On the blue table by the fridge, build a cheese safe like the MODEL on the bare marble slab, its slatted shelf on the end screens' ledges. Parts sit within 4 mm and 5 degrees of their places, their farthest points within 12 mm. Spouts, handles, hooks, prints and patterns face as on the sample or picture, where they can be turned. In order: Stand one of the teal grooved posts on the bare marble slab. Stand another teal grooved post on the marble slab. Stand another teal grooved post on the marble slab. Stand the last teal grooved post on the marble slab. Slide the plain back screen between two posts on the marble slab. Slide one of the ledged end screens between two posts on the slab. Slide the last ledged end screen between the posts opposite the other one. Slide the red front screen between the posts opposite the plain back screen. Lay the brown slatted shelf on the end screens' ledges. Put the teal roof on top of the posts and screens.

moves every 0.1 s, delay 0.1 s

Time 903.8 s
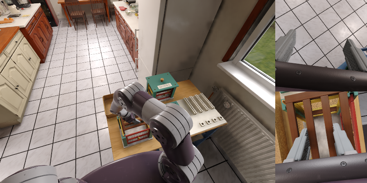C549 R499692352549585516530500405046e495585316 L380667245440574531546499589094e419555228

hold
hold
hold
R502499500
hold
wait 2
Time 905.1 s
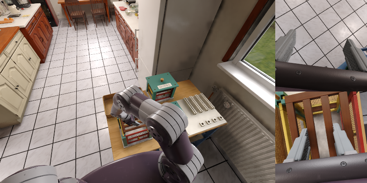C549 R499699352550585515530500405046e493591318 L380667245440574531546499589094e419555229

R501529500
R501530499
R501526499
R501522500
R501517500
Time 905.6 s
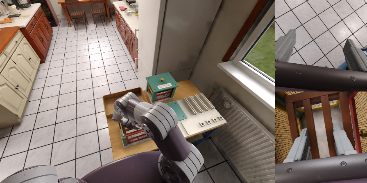C549 R499715352550585515530500405046e491605320 L380667245440574531546499589094e419555229

R501513499
R501506499
hold
hold
hold
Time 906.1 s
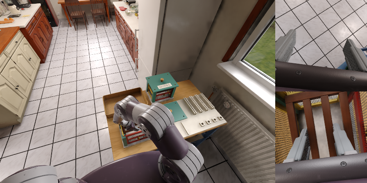C549 R499721352550585516530500405046e491610321 L380667245440574531546499589094e419555229

R502503500500500500510
R502503500500500500507
hold
hold
R499493499
R498484498
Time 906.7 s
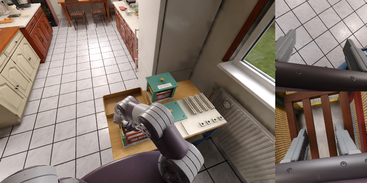C549 R499722352550585515530500405053e491611321 L380667245440574531546499589094e419555228

R495471498
R493458497
R491449497
R491446497
R498451500
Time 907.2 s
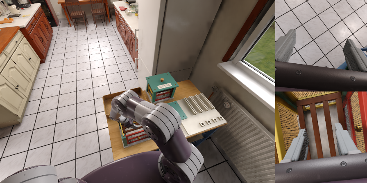C549 R495704351549586516530500405053e491595317 L380667245440574531546499589094e419555229

R508459506
R521473514
R535490521
R544501526500500499503
R547506528
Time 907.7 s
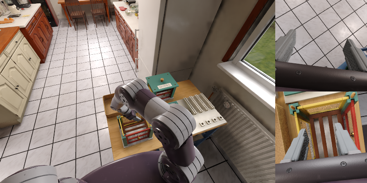C549 R500687355549586516530500405053e499580318 L380667245440574531546499589094e419555229

R548509528
R548510528501500499500
R547509528501500498500
R548509528
R548509528
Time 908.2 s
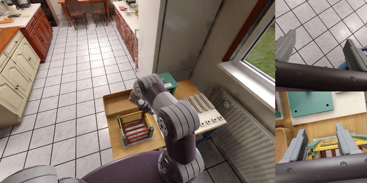C549 R528691372551585515530499405056e513585328 L380667245440574531546499589094e419555229

R548509529
R547512528
R545516527501500499500
R542523525501500498503
R537533522
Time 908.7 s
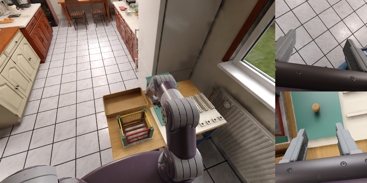C549 R554698387551584515529499404056e528594338 L380667245440574531546499589094e419555228

R529541517
R520546511502499500500
R511542506
R504531502
R501518500
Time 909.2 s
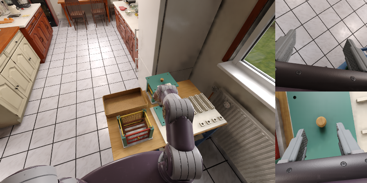C549 R567720395552584516529499404059e536617343 L380667245440574531546499589094e419555228

R500507500
hold
R500500499
hold
hold
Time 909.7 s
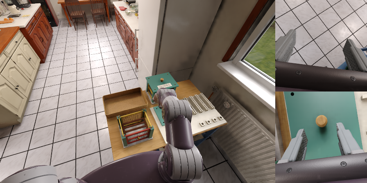C549 R568724395552584517530500405059e537622343 L380667245440574531546499589094e419555228

hold
R499499499
hold
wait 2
R503506500
R506514500
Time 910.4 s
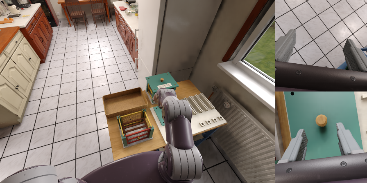C549 R568725395552584517530500405059e536622343 L380667245440574531546499589094e419555228

R511521502
R515524504
R515523504
R512519503
R509514503
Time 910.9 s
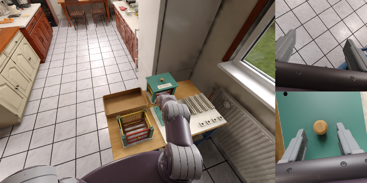C549 R574736396552584516530500404059e540634343 L380667245440574531546499589094e419555228

R507510502
R504505501
hold
R500499500
R500499499500500500460
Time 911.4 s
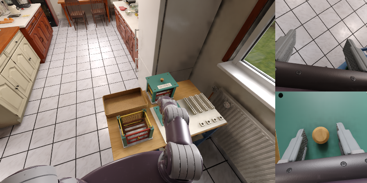C549 R577741398552584516530500405059e542641342 L380667245440574531546499589094e419555228

R500499499500500500460
R500499500500500500465
hold
hold
hold
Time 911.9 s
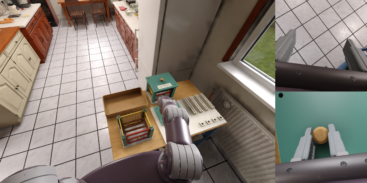C549 R577741398552584516530500405029e542641342 L380667245440574531546499589094e419555228

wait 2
R500490499
R500478499
R500463500
R500451499
R500444498
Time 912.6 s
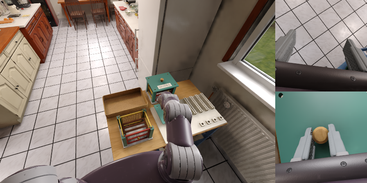C549 R576730398552584517530500405029e542631343 L380667245440574531546500589094e419555228

R500443498
R497444497
R492445495
R485448490
R478453485
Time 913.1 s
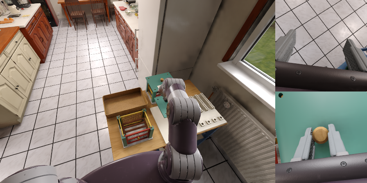C549 R574701396552584517530500405029e541602342 L380667245440574531546500589094e419555228

R470460481
R463469477
R458479474e475479481
R455488472
R455494471
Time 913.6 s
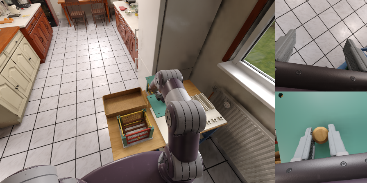C549 R557684387552584517530500405029e530583333 L380667245440574531546500589094e419555229

R454497472
R454499472
R454500472
R454500471
R454499471
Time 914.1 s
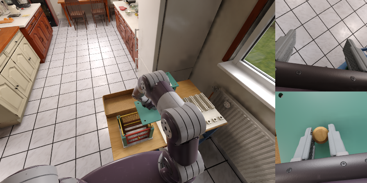C549 R529683370552584517530500405029e515578325 L380666245440574531546500589094e419555229

R454499471
R454500472
R456500473
R459500475
R468500480
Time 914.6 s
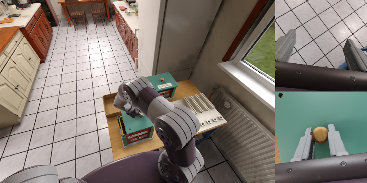C549 R504683356552584517530500405029e500578317 L380666245440574531546499589094e420555229

R479499486
R491499493
hold
R501499500
hold
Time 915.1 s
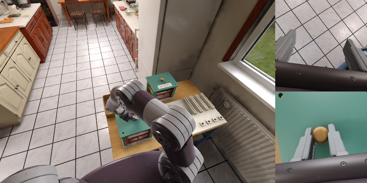C549 R496683351552584516530500405029e495579313 L380666245440574531546499589094e420555229

R500500499
R500505498
R500510498
R500511499
R501510499
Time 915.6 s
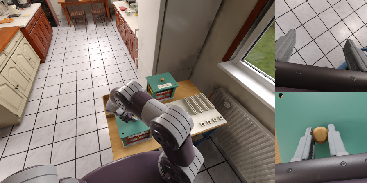C549 R496687351552584516530500405029e494581314 L380666245440574531546499589094e420555229

R501508500
R501505500
R501504499
R501504499
hold
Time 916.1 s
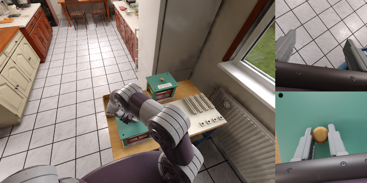C549 R496691351552584516530500405029e492585315 L380666245440574531546499589094e420555229

hold
R501500500
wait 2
R501502499
R501506499
R501508499
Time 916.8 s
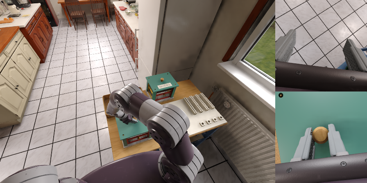C549 R496692351552584516530500405029e492586315 L380666245440574531546499589094e420555229

R501508500
R501510499
R502511499
R502510499
hold
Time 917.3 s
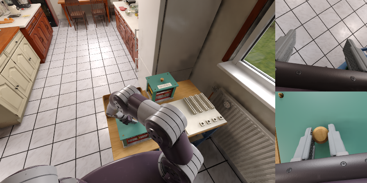C549 R495694351553583517530500405029e491588316 L380666245440574531546499589094e419555229

hold
R503507500
R503504500
R503502500
R503500500
hold
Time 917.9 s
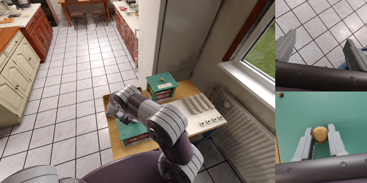C549 R496694351553583517530500405029e492588316 L380666245440574531546499589094e420555229

R503500499499500501510
R502500499500500501507
hold
hold
R501498500499500500522
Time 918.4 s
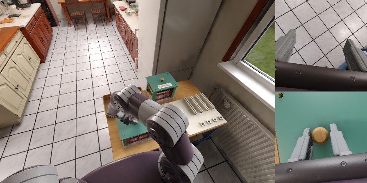C549 R496694351552584517530501405036e492587315 L380666245440574531546499589094e420555229

R499493500
R497485499
R495473498
R494464497
R494461497
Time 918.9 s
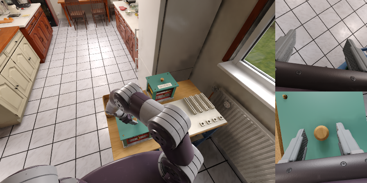C549 R495687350552584516530500405058e493582313 L380666245440574531546499589094e420555229

R494462497
R495471498
R497481499
R500491500
R501497500
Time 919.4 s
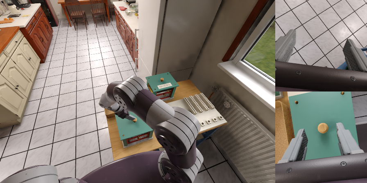C549 R491670349552584516530500405058e495571309 L380666245440574531546499589094e420555229

hold
hold
hold
hold
R502500500
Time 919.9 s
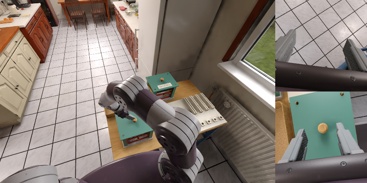C549 R491670349552584516530500405058e495571309 L380666245440574531546499589094e420555229

hold
R502500500
hold
